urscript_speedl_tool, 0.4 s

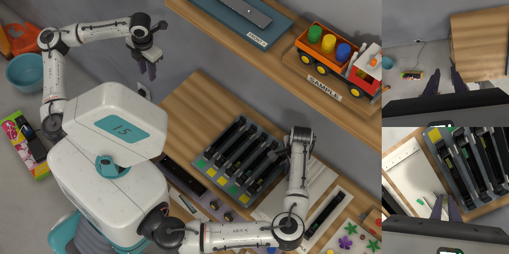R 293 1709 805, 0 100 0, -17 0 99, 16. L -185 1602 1151, 0 100 0, 74 0 -68, 35. Base. Camera 1734, -2 86 50, 100 2 0

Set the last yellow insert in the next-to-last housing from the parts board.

speedl(in_tool([0.001, -0.001, 0.001, 0.00, 0.00, 0.00]), a=5) # right
rq_move(231) # right
speedl(in_tool([0.000, 0.000, 0.000, 0.00, 0.00, 0.00]), a=5) # left
rq_move(186) # left
set_base([0.000, 0.000, 0.000])
